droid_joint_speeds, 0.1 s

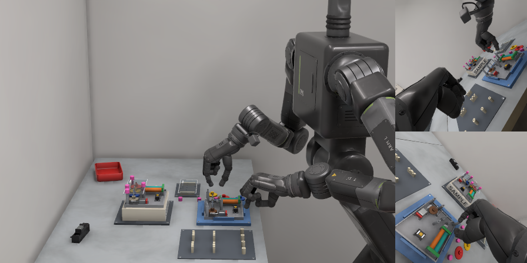R joints -4 26 -39 138 -14 -93 42, 293 -145 86, 4 -9 -100, 100 -1 4, 8, tips 15 30 124, 15 61 125, 7 44 74, -10 40 66, -21 39 59. L joints -20 54 -46 139 -49 -32 64, 249 100 106, 52 -25 -82, -64 53 -56, 0, tips 21 -44 80, 17 -48 125, 6 -44 74, -10 -40 66, -22 -39 59. Torso joints 357. Base. Camera 614 1689 762, -14 -95 -27, -99 14 0

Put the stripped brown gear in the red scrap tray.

[0.20, -0.21, -0.16, -0.17, 0.02, 0.01, -0.14, 0.94, 0.005, 0.037, -0.013, 0.006, -0.023, -0.013, 0.000, 0.000, 0.000, 0.000, 0.000, 0.000, 0.000, 0.000, 0.000, 0.00, 0.00, 0.00, 0.00, 0.00, 0.00, 0.00, 1.00, 0.000, 0.000, 0.000, 0.000, 0.000, 0.000, 0.000, 0.000, 0.000, 0.000, 0.000, 0.000, 0.000, 0.000, 0.000, 0.000, 0.000, 0.000, 0.00]
